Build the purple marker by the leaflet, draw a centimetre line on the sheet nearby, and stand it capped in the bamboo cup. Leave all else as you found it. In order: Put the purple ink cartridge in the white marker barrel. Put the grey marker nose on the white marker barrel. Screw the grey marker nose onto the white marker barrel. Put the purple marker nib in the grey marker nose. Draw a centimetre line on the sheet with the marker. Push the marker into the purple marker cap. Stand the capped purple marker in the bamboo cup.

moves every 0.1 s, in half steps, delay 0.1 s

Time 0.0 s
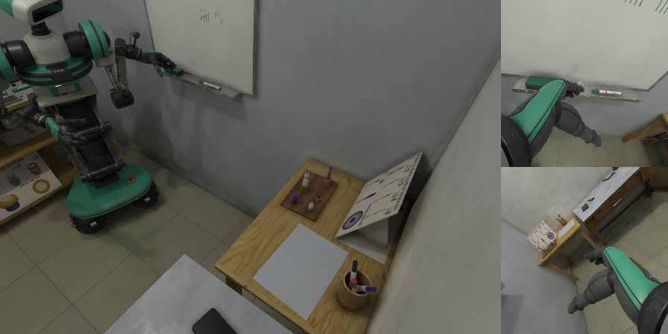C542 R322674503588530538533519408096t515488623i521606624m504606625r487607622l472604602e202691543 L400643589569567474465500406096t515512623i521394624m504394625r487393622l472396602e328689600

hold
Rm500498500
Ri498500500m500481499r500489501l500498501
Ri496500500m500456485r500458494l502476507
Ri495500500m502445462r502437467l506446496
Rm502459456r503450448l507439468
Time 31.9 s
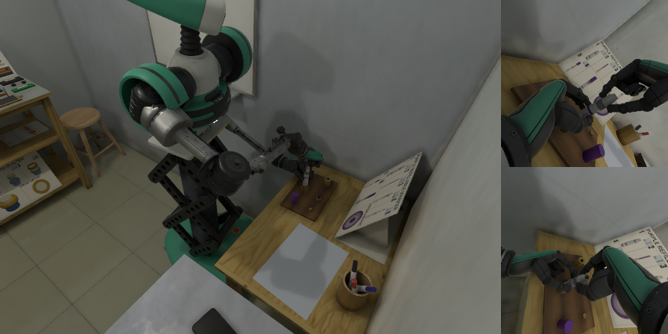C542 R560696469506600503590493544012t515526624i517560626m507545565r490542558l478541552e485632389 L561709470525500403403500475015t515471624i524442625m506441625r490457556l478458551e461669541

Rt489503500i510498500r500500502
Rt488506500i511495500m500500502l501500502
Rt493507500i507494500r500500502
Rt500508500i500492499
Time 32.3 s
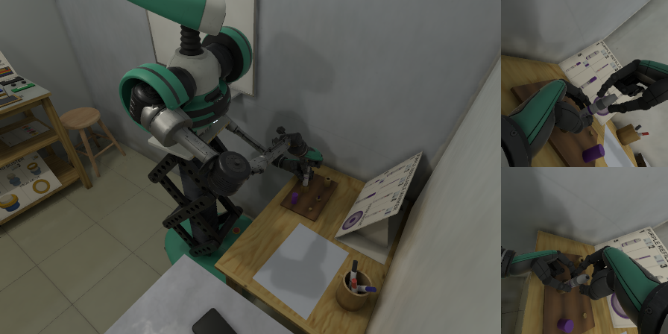C542 R560696469506600503590493544005t502530624i529556626m506545568r490542560l479541555e485632389 L561709470525500403403500475015t515471624i524442625m506441625r490457556l478458551e461669541

Rt506509499i495490498m500500501
Rt508510499i493489497
Rt508506500i495493498l500500501
Rt509505499m500500501r500500501
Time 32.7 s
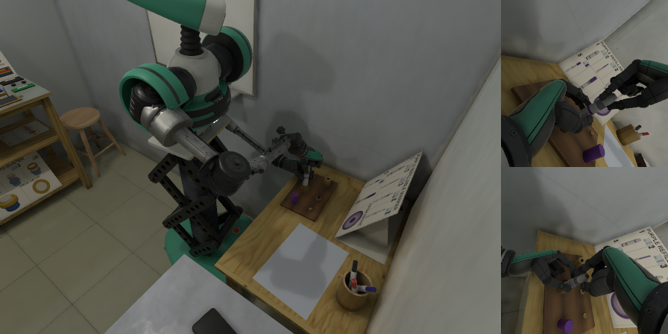C542 R560696469506600503589493544000t504533625i526552626m506545568r490542561l479541555e485632389 L561709470525500403403500475015t515471624i524441626m506441625r490457556l478458551e461669541

Ri496494497
Rt510507498i496494497
Rt510508498i495494497
Rt511509497i496495497
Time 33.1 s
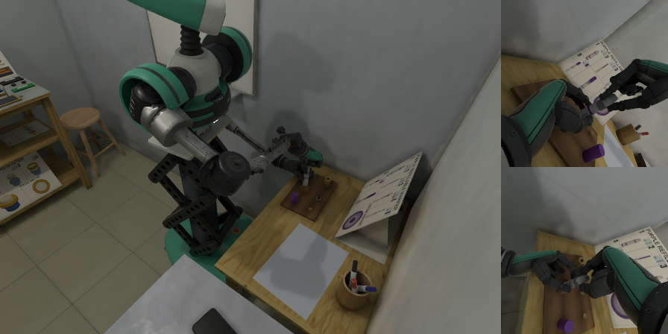C542 R560696469506600504589493544004t507529625i522552626m506545569r490542562l478541556e485632389 L561709470525500403403500475015t515472624i524442625m506441625r490457556l478458551e461669541

Rt511510497i496494497
Rt511512497i497494497
hold
Rt504502499i498505500
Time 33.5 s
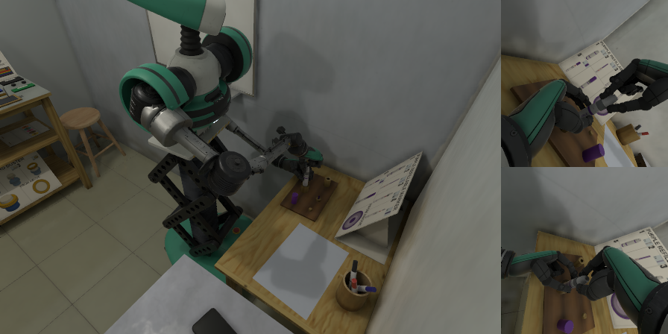C542 R560696469506600504589493544008t514526625i517554626m506545569r490542562l478541556e485632389 L561709470525500403403500475015t515472624i524442625m506441625r490457556l478458551e461669540

Rt503499499i499508500
Rt501498499
Rt496498500i504504499
Rt490501500i509500500
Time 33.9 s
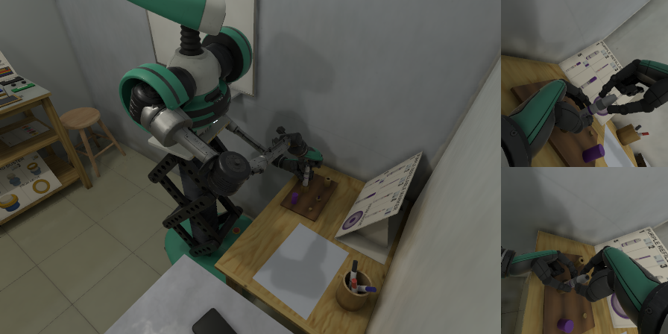C542 R560696469506600503590493544013t515525624i517560626m506545569r490542562l478541556e485632389 L561709470525500403403500475015t515472624i524442625m506441625r490457556l478458551e461669541

Rt487505500i512496500 Lt501482495m500508497
Rt489507500i510494500
Rt496508500i503493499
Rt504509499i497491498
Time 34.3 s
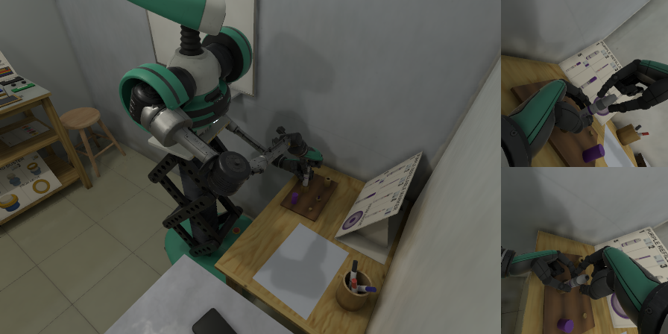C542 R560696469506600503590493544004t502531624i529555626m506545569r490542562l478541556e485632389 L561709470525500403403500475015t515471624i524442625m507441625r490457556l478458551e461669541

Rt508510499i494489497
Rt509506499i495493498
hold
Rt509506499
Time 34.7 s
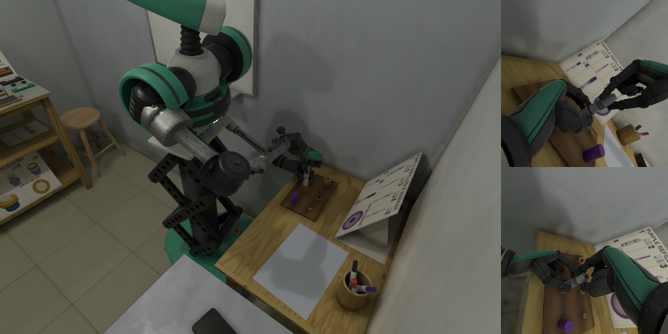C542 R560696469506600503590493544001t505533624i526552626m506545569r490542562l478541556e485632389 L561709470525500403403500475015t515471624i524442625m507441626r490457556l478458551e461669541

Rt509506499i496494497
Rt510507498i495494497
Rt510507498i494493497
Rt510508498i495492497
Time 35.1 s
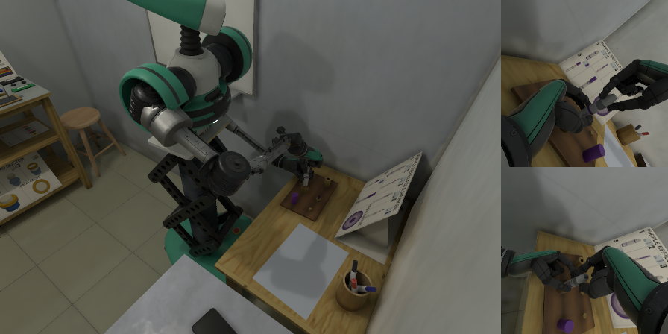C542 R560696469506600503589493544005t509530624i521555626m506545569r490542562l478541556e485632389 L561709470525500403403500475015t515471624i524442625m507441626r490457556l478458551e461669541

Rt509510498i496491497
Rt508511497
Rt503500499i498500499
Rt502497499i500503499
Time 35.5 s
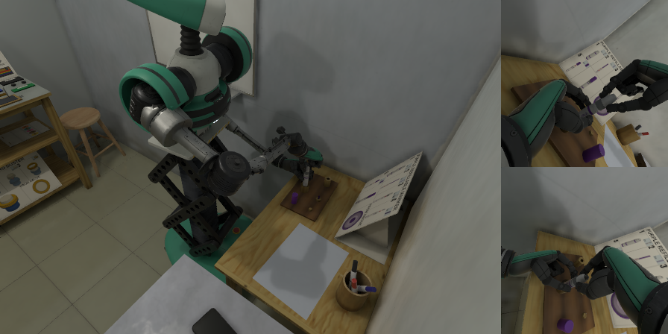C542 R560696469506600503589493544008t516528625i516557627m506545569r490542562l478541556e485632389 L561709470525500403403500475015t515471624i524442625m507441626r490457556l478458551e461669541

Rt501496500i500504500
Rt498497500i502503500
Rt492500500i507501500
Rt487504500i511497500
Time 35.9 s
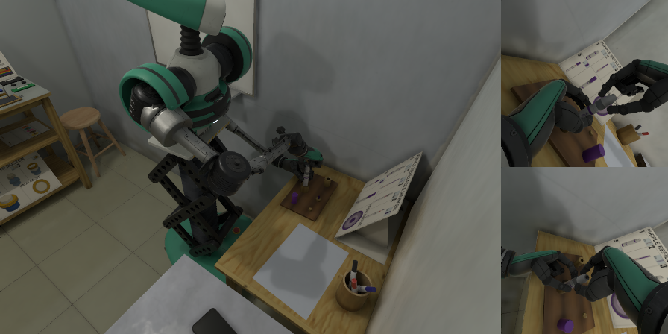C542 R560696469506600503590493544013t514525624i519561626m506545569r490542562l478541556e485632389 L561709470525500403403500475015t515471624i524442625m507441626r490457556l478458551e461669541

R500500500t487507500i511494500
Rt493507500i506493500
Rt501508500i499492499
Rt507510499i495490498
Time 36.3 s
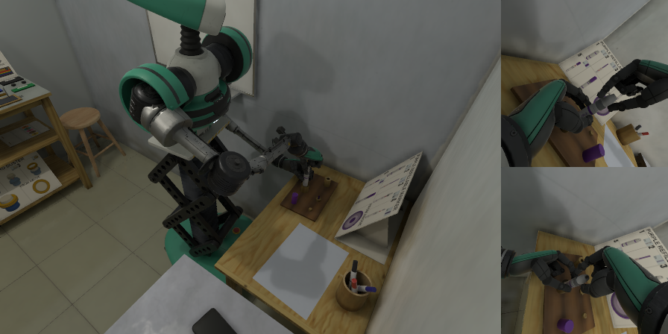C542 R560696469506600503590493544002t502532625i528553626m506545569r490542562l478541556e485632389 L561709470525500403403500475015t515471624i524442625m507441626r490457556l478458551e461669541

Rt509510499i494490497
Rt509506499i496493498
hold
Rt509506498i496494497
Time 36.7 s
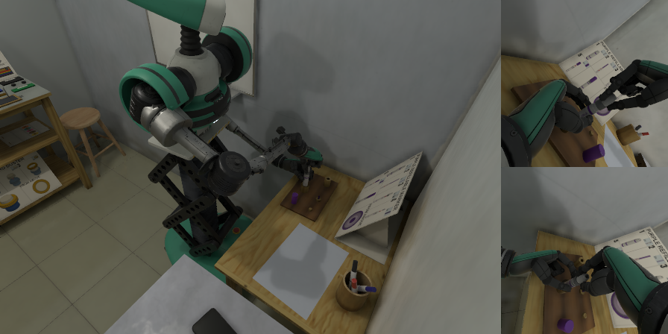C542 R560696469506600503590493544001t505533625i526551626m506545569r490542562l478541556e485632389 L561709470525500403403500475015t515471624i524442625m507441626r490457556l478458551e461669541

Rt510507498i495495497
Rt511507498i495495497
Ri495495497
Rt511511497i496495497
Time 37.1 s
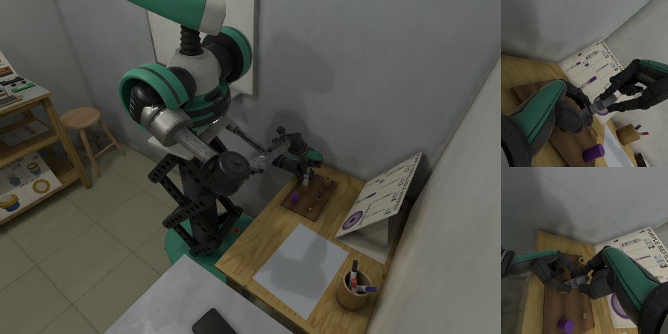C542 R560696469506600504589493544006t509528625i520552626m506545569r490542562l478541556e485632389 L561709470525500403403500475015t515471624i524442625m507441626r490457556l478458551e461669541

Rt510512497
hold
Rt503501499i498506500
Rt502498499i498508500
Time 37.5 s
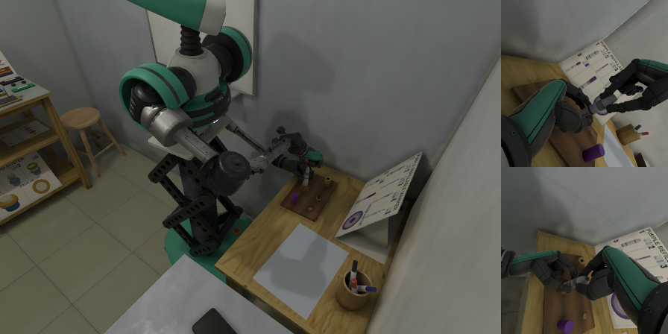C542 R560696469506600504589493544008t515527625i517554626m506545569r490542562l478541556e485632389 L561709470525500403403500475015t515471624i524442625m507441626r490457556l478458551e461669541

Rt500498499i499508500 Lt502482495i498509497m499509496
Rt495499500i505504499
Rt489502500i510500500
R500500500t487506500i512495500
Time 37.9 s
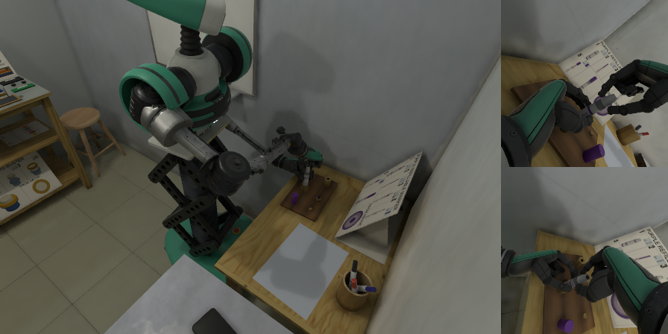C542 R560696469506600503590493544012t511525624i521561626m506545569r490542562l478541556e485632389 L561709470525500403403500475015t515471624i523441626m507441626r490457556l478458551e461669541

Rt491507500i509493500
Rt498508500i502492499
Rt505509499i496491498
Rt508510499i493490497
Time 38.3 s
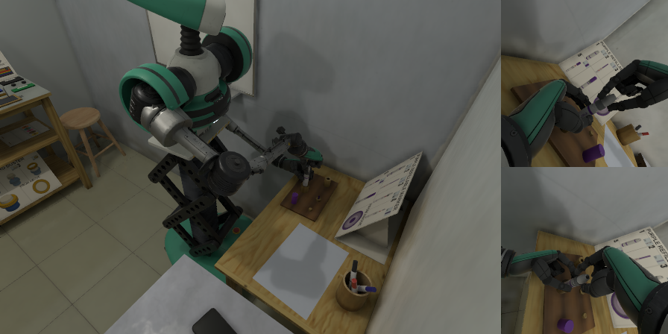C542 R560696469506600503590493544000t504534624i528552626m506545569r490542562l478541556e485632389 L561709470525500403403500475015t515471624i523441626m507441626r490457556l478458551e461669541

Rt509506499i495493498
Ri496494498
Rt509505499
Rt509506499i496494497
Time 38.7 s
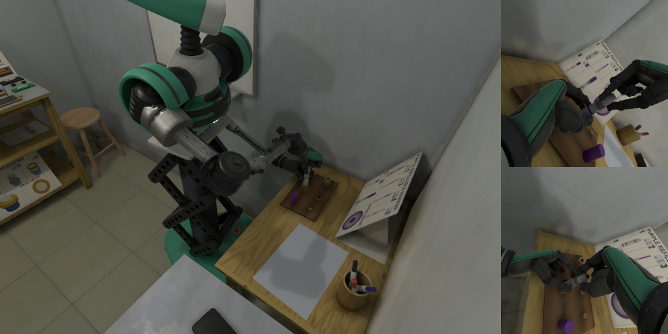C542 R560696469506600503589493544001t507532625i525552626m506545569r490542562l478541556e485632389 L561709470525500403403500475015t515471624i523441626m507441626r490457556l478458551e461669541

Rt509507498i495494497
Rt509508497i495493496
Rt509509497i496492497
Rt508510497i496491497
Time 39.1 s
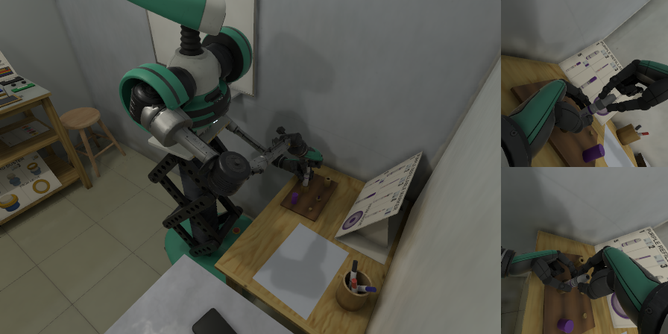C542 R560696469506600503590493544006t512530624i520556626m506545569r490542562l478541556e485632389 L561709470525500403403500475015t515471624i523441626m507441626r490457556l478458551e461669541

Rt507510497i498491497
Rt503499500i498501500
Rt501496500i500504500
Rt500495500i499504500
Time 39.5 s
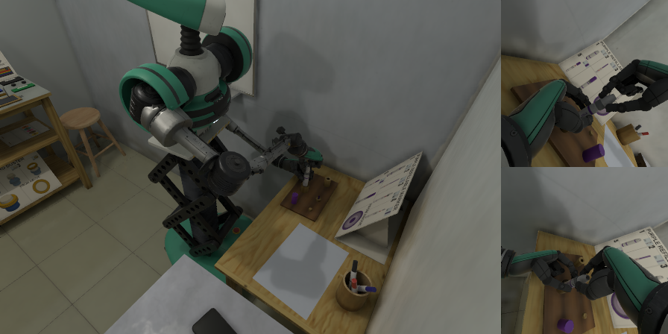C542 R560696469506600504589493544009t517528624i516559627m506545569r490542562l478541556e485632389 L561709470525500403403500475015t515471624i523441626m507441626r490457556l478458551e461669541

Rt497496500i503503500
Rt491500500i508500500
Rt487504500i512496500
Rt488507500i511494500
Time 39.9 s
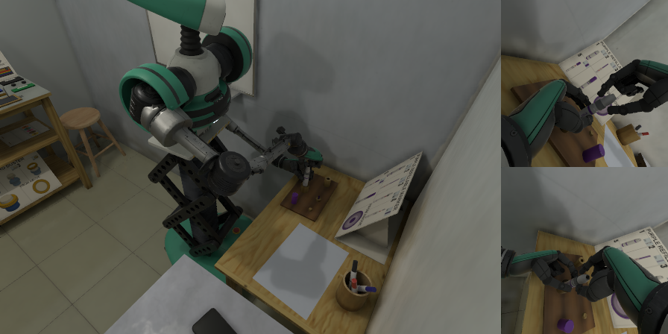C542 R560696469506600503589493544011t508526625i524560627m506545569r490542562l478541556e485632389 L561709470525500403403500475015t515471624i523441626m507441626r490457556l478458551e461669541

Rt495508500i505493499
Rt502509499i498491498
Rt508510499i494489497
Rt509507500
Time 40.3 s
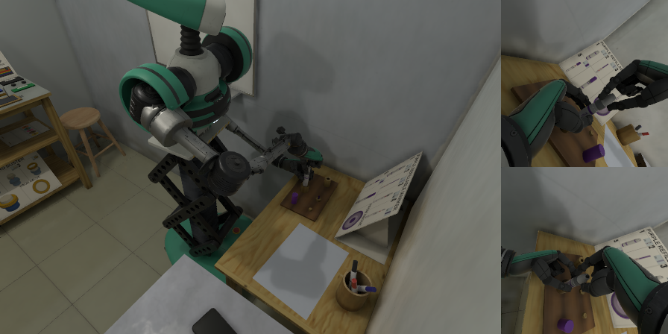C542 R560696469506600503590493544000t505534624i527551626m506545569r490542562l478541556e485632389 L561709470525500403403500475015t515471624i523441626m507441626r490457556l478458551e461669541

Ri496494498
Rt508505499i496495498 Lt502483495i499510497m499510495
Rt508506498i495495497
Rt509506498i495494497
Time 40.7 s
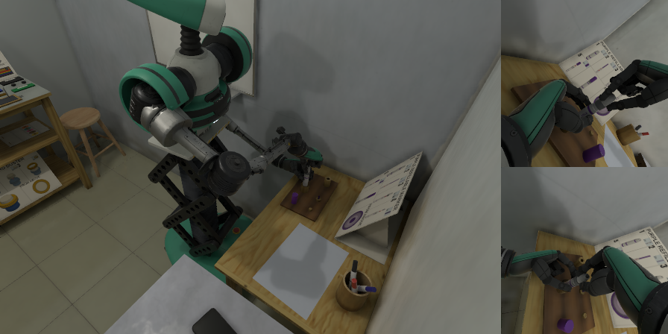C542 R560696469506600503589493544002t507532625i524552626m506545569r490542562l478541556e485632389 L561709470525500403403500475015t515471624i524441626m506441626r490457556l478458551e461669541

Rt509507498i495494497
Rt510508497i496493497
Ri496492497
Rt508510497
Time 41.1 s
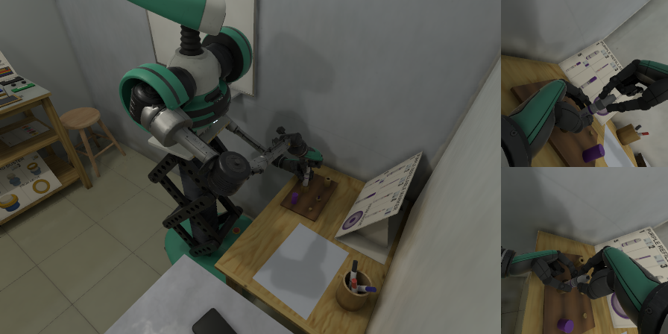C542 R560696469506600503589493544006t513529624i518555626m506545569r490542562l478541556e485632389 L561709470525500403403500475015t515471624i524441626m506441626r490457556l478458551e461669541

Rt503500500i497501500
Rt502498500i499503500
Rt501495500i499505500
Rt499496500i501504500
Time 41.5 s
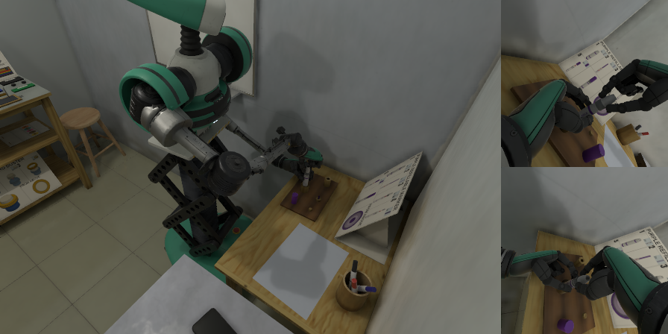C542 R560696469506600504589493544010t517527625i516559626m506545569r490542562l478541556e485632389 L561709470525500403403500475015t515471624i524441626m506441626r490457556l478458551e461669541

R500500500t493498500i506502500
Rt488503500i511498500
Rt487506500i512494500
Rt492508499i508493499
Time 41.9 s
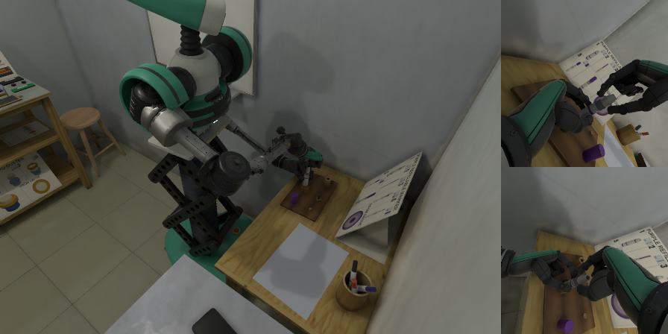C542 R560696469506600503590493544010t505527625i526559627m506545569r490542562l478541556e485632389 L561709470525500403403500475015t515471624i524441626m506441626r490457556l478458551e461669541

Rt500508499i501492498
Rt506509499i495490498
Rt508510499i493490497
Rt508506500i495494498
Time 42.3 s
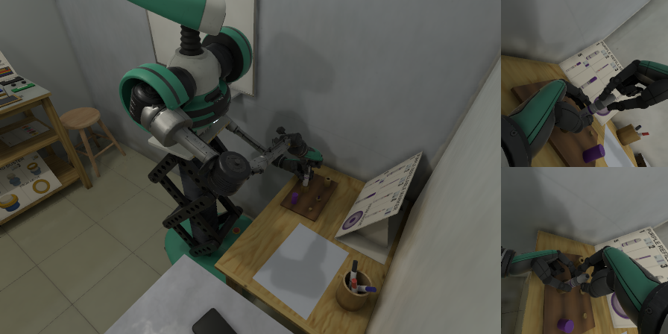C542 R560696469506600503590493544000t505534624i526551626m506545569r490542562l478541556e485632389 L561709470525500403403500475015t515471624i524441626m506441626r490457556l478458551e461669541

hold
R500500500t509506499i497495498
Rt509507498i496495497
Rt510507498i495494497
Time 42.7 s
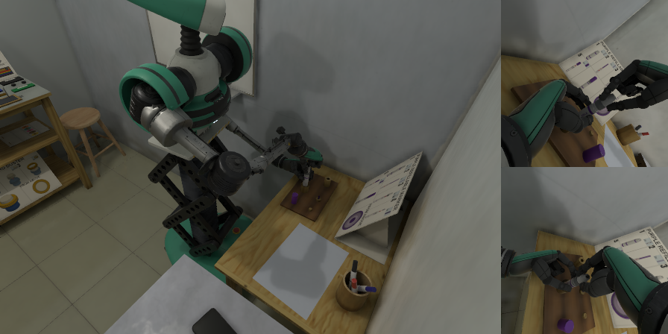C542 R560696469506600503589493544002t507532625i524553626m506545569r490542562l478541556e485632389 L561709470525500403403500475015t515471624i524441626m506441626r490457556l478458551e461669541

Rt510508498i495494497
Rt509509497i496493497
Rt508510497i497492497
Rt507510497
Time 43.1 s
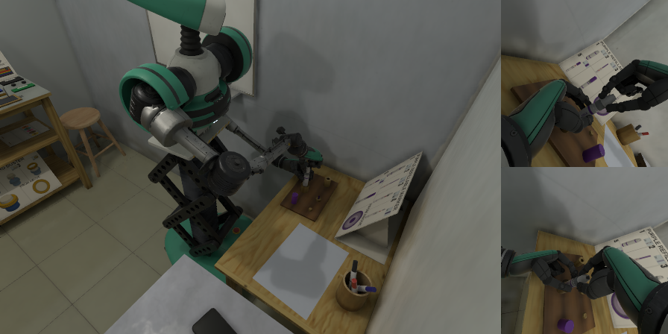C542 R560696469506600503589493544006t514530625i517556626m506545569r490542562l478541556e485632389 L561709470525500403403500475015t515471624i524441626m506441626r490457556l478458551e461669541

Rt503499500i499502500
Rt501495500i499505500
Ri500505500
Rt495497500i504503500
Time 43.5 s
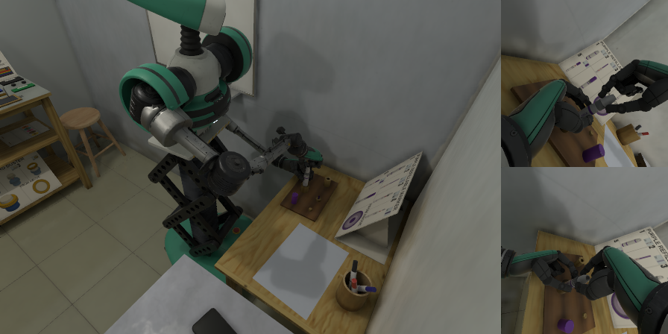C542 R560696469506600503589493544012t517526625i515560626m506545569r490542562l478541556e485632389 L561709470525500403403500475015t515471624i524441626m506441626r490457556l478458551e461669541

Rt490501500i509499500
Rt487505500i512495500
Rt489507500i510494500 Lt501483495
Rt496508499i504493499
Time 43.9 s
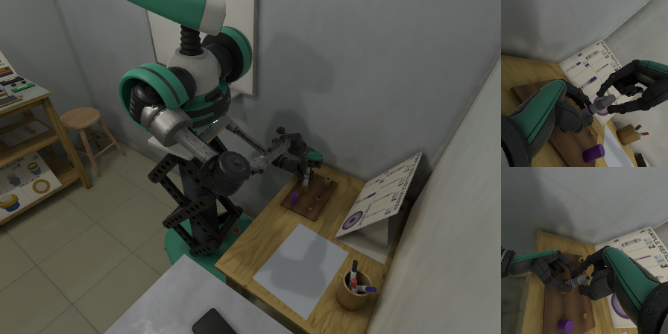C542 R560696469506600503590493544007t503529625i528557626m506545569r490542562l478541556e485632389 L561709470525500403403500475015t515471624i524441626m506441626r490457556l478458551e461669541

Rt504509499i497491498
Rt508510498i493489497
Rt509506499i495492498
Ri496494498
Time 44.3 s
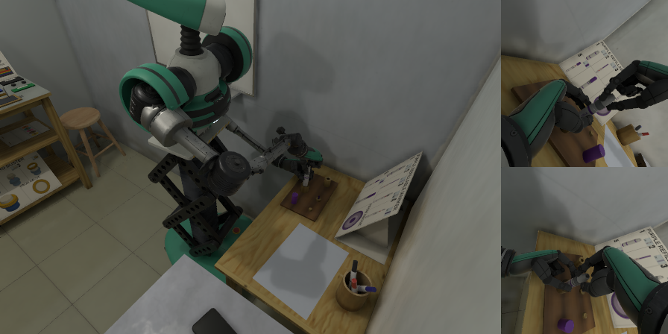C542 R560696469506600503590493544000t505534624i526551626m506545569r490542562l478541556e485632389 L561709470525500403403500475015t515471624i524441626m506441625r490457556l478458551e461669541

R500500500t508506500
Rt509506499i496495498
Rt509507498i495495497
Rt510508498i495494497
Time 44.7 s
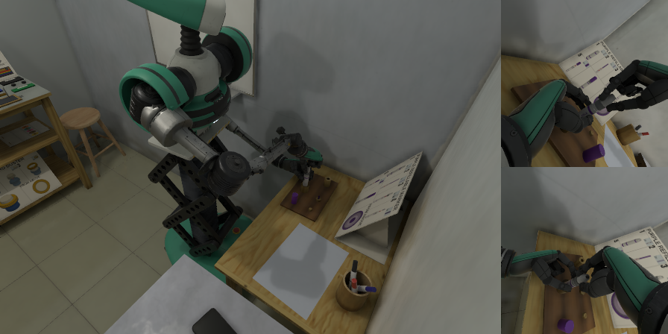C542 R560696469506600503589493544003t508531625i523553626m506545569r490542562l478541556e485632389 L561709470525500403403500475015t515471624i524441626m506441626r490457556l478458551e461669541

Rt509509497i495493497
Rt509510497
hold
Rt503500500i498501500
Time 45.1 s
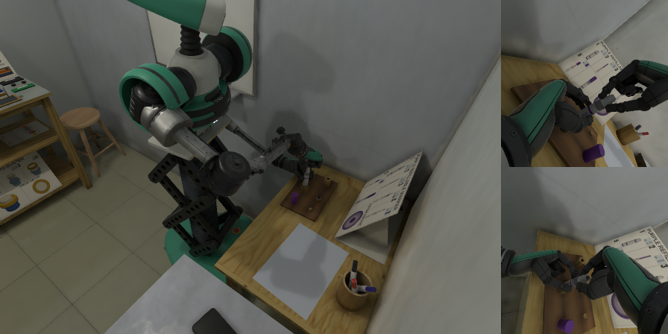C542 R560697469506600503589493544006t515529625i517556626m506545569r490542562l478541556e485632389 L561709470525500403403500475015t515471624i524441626m506441625r490457556l478458551e461669541

Rt501497500i498504500
Rt501495500i499505500
Rt498496500i502504500
Rt492499500i507501500
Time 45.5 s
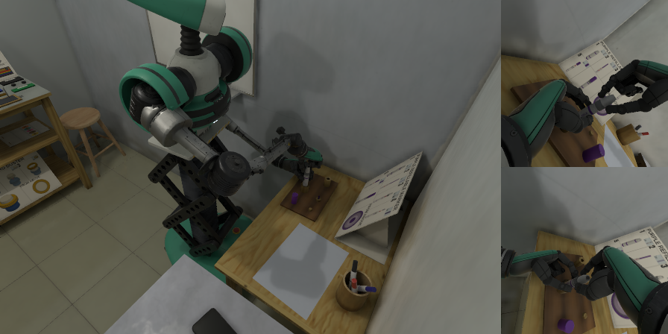C542 R560697469506600503590493544013t516525625i516561626m506545569r490542562l478541556e485632389 L561709470525500403403500475015t515471624i524441626m506441625r490457556l478458551e461669541

Rt487504500i511497500
Rt487507500i511494500
Rt493507499i506493499
Rt502508499i500492498
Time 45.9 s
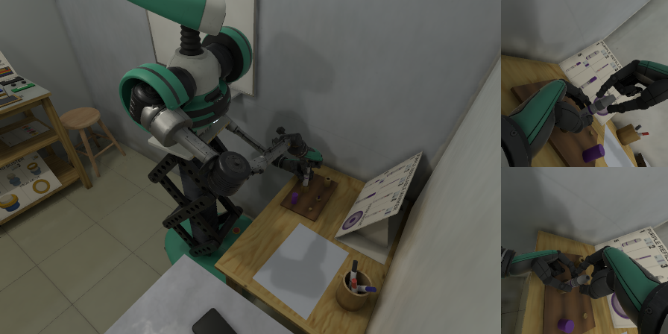C542 R560697469506600503590493544005t502531625i529556626m506545569r490542562l478541556e485632389 L561709470525500403403500475015t515471624i524441626m506441625r490457556l478458551e461669541

Rt507510499i495490498
Rt508510499i494490498
Rt508506499i495494498
Rt508505499
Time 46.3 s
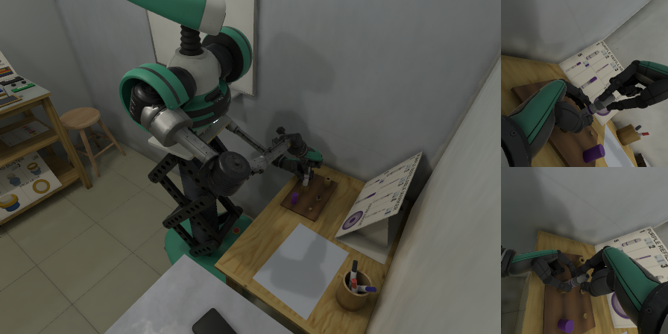C542 R560697469506600503590493544000t505534624i525551626m506545569r490542562l478541556e485632389 L561709470525500403403500475015t515471624i524441626m506441625r490457556l478458551e461669541

Rt509506499
Rt509507498i496494497
Rt510507498
Rt510508498i495494497
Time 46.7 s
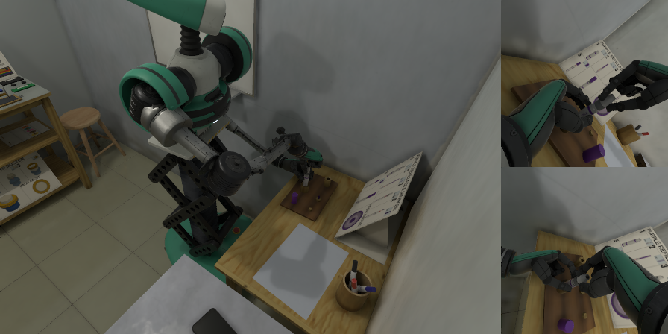C542 R560697469506600503589493544004t509531625i522554626m506545569r490542562l478541556e485632389 L561709470525500403403500475015t515471624i524441626m506441625r490457556l478458551e461669541

Rt510509497i496493497
Ri496492497
hold
Rt502498500i499502500
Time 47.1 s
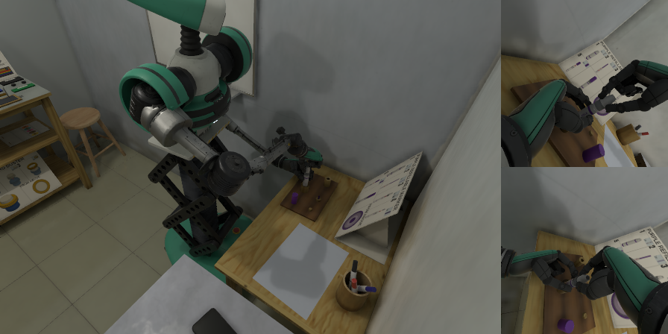C542 R560697469506600503589493544006t516530624i516557626m506545569r490542562l478541556e485632389 L561709470525500403403500475015t515471624i524441626m506441625r490457556l478458551e461669541

Rt501495500i500505500
Rt499495500
Rt494497500i504503500
R500500500t489502500i510499500
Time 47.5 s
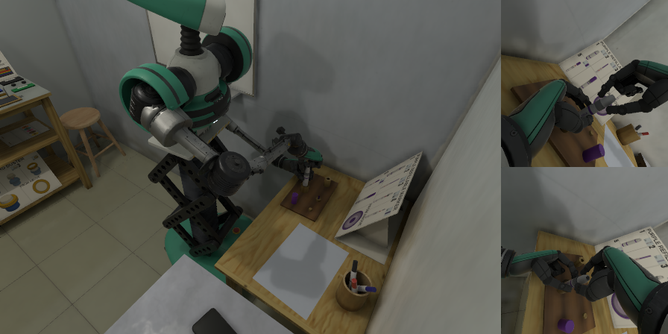C542 R560697469506600503589493544013t515525624i517561626m506545569r490542562l478541556e485632389 L561709470525500403403500475015t515471624i524441626m506441625r490457556l478458551e461669541

Rt487506500i513495500
Rt491508500i509493500
Rt498508500i502492499
Rt505509499i496490498
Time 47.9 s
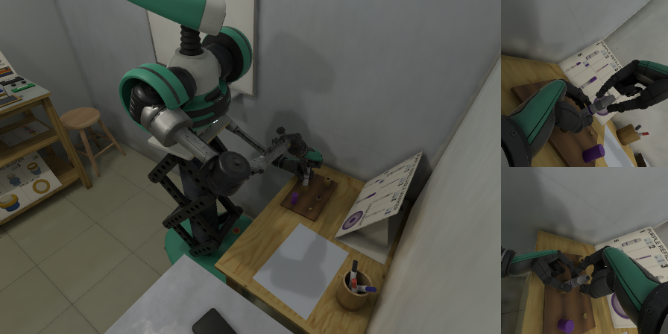C542 R560697469506600503590493544003t503532625i529554626m506545569r490542562l478541556e485632389 L561709470525500403403500475015t515471624i524441626m506441625r490457556l478458551e461669541

Rt508510499i493489497 Li498511496
Rt509506499i495493498
hold
Rt509506499i497495498
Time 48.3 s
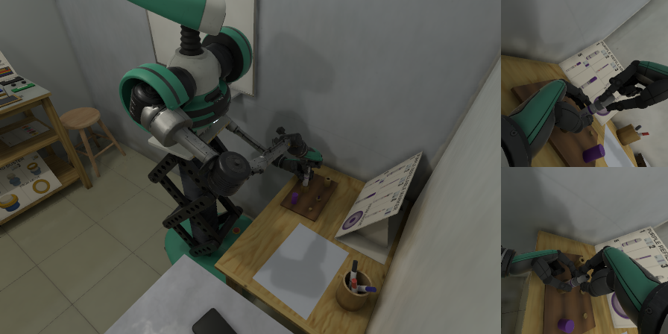C542 R560697469506600503590493544001t506532625i525550626m506545569r490542562l478541556e485632389 L561709470525500403403500475015t515471624i525442626m506441625r490457556l478458551e461669541

Rt509507498i496495497
Rt509508498i495495497
Rt510509497i495496497
Rt510511497i496496497
